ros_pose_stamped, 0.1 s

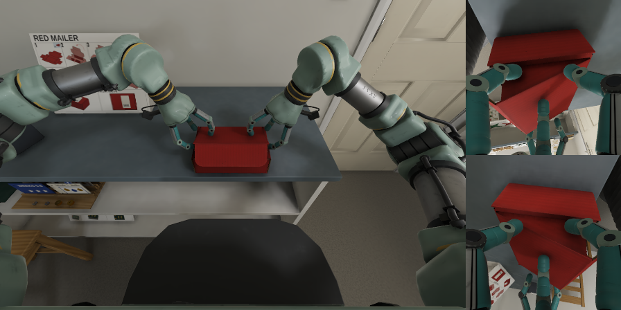R 505 -94 906, 13 35 -93, -90 44 4, 61, tips 0 -38 146, 33 20 148, -34 20 147. L 505 107 907, 13 -35 -93, 90 44 -4, 61, tips 0 38 146, 33 -21 147, -33 -19 147. Base. Head 0 49. Camera 104 0 1271, 66 0 -75, 0 -100 0
right_pose: {position: {x: 0.5050, y: -0.0936, z: 0.9060}, orientation: {x: -0.516, y: 0.835, z: 0.114, w: 0.151}}
right_gripper: {position: 0.0613}
right_thumb: {thumb_x: 0.0000, thumb_y: -0.0379, thumb_z: 0.1462}
right_index: {index_x: 0.0332, index_y: 0.0203, index_z: 0.1475}
right_middle: {middle_x: -0.0339, middle_y: 0.0197, middle_z: 0.1466}
left_pose: {position: {x: 0.5045, y: 0.1067, z: 0.9069}, orientation: {x: 0.515, y: 0.836, z: -0.116, w: 0.149}}
left_gripper: {position: 0.0609}
left_thumb: {thumb_x: 0.0000, thumb_y: 0.0380, thumb_z: 0.1461}
left_index: {index_x: 0.0330, index_y: -0.0207, index_z: 0.1469}
left_middle: {middle_x: -0.0332, middle_y: -0.0191, middle_z: 0.1473}
base: {forward: 0.0000, left: 0.0000, turn_left: 0.000}
head: {pan: 0.001, tilt: 0.849}

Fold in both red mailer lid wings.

right_pose: {position: {x: 0.5072, y: -0.0994, z: 0.9155}, orientation: {x: -0.498, y: 0.844, z: 0.108, w: 0.166}}
right_gripper: {position: 0.0586}
right_index: {index_x: 0.0320, index_y: 0.0192, index_z: 0.1465}
right_middle: {middle_x: -0.0314, middle_y: 0.0193, middle_z: 0.1465}
left_pose: {position: {x: 0.5067, y: 0.1120, z: 0.9163}, orientation: {x: 0.502, y: 0.843, z: -0.108, w: 0.162}}
left_gripper: {position: 0.0593}
left_index: {index_x: 0.0330, index_y: -0.0187, index_z: 0.1469}
left_middle: {middle_x: -0.0316, middle_y: -0.0188, middle_z: 0.1472}
base: {forward: 0.0000, left: -0.0001, turn_left: 0.000}
